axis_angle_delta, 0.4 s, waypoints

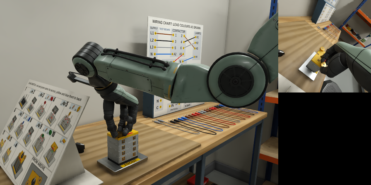R 596 317 142, 1 0 -100, 48 -88 0, 15, tips 18 39 148, 31 73 149, 7 73 149, -14 51 68. Base. Camera -62 516 399, 91 -37 -19, -37 -93 2

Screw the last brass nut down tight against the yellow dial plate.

position: 0.1 -0.1 0.1; rotation: -0.03 0.03 -1.00 12.7; gripper: 1.8; thumb: 0.1 -0.1 0.0; index: 0.0 0.1 0.0; middle: 0.0 0.1 0.0; ring: 0.0 -0.1 0.0
base: 0.0 0.0 0.0
